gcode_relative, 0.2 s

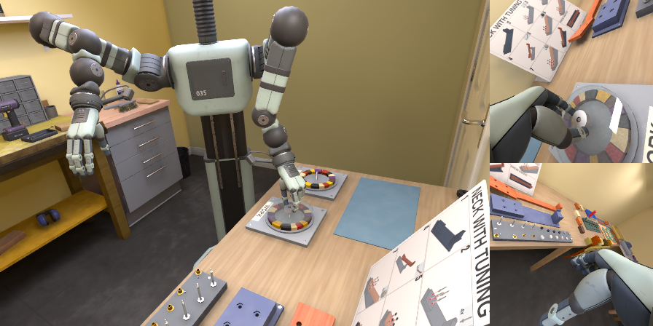R 519 -233 272, 0 0 -100, 100 0 0, 81, tips 13 -10 103, 18 89 104, 3 90 105, -11 90 102. L 434 206 48, 3 -6 -100, -89 -45 0, 13, tips 13 -22 104, 12 -57 105, 5 -38 53, -8 -36 47. Base. Camera 1124 117 526, -90 -3 -43, 1 100 -9

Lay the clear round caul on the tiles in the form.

T2 G91 G1 X-0.2 Y0.1 Z-5.1 A0.0 B0.0 C0.0 S0.2
